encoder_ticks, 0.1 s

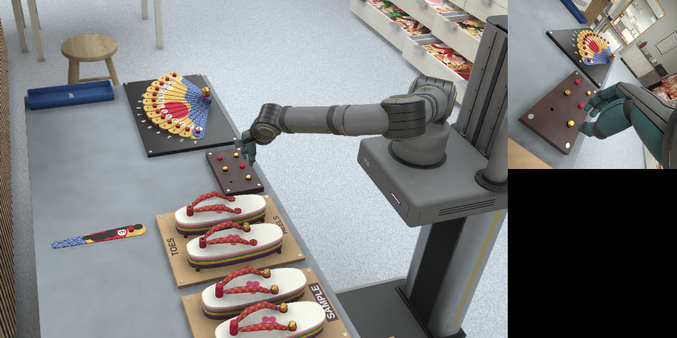R joints -49 71 -73 107 42 43 58, 466 -155 85, 0 -2 -100, -1 -100 2, 19, tips 13 24 105, 20 55 106, 5 55 105. Torso joints 589. Base. Camera 884 1031 984, -28 -75 -60, -95 31 5
1495,2859,1217,3260,2527,2536,2706,19,13,24,105,20,55,106,5,55,105,589,0,0,2048

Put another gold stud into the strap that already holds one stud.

1536,2890,1280,3260,2560,2465,2696,19,13,24,105,20,56,106,5,55,105,590,0,0,2048
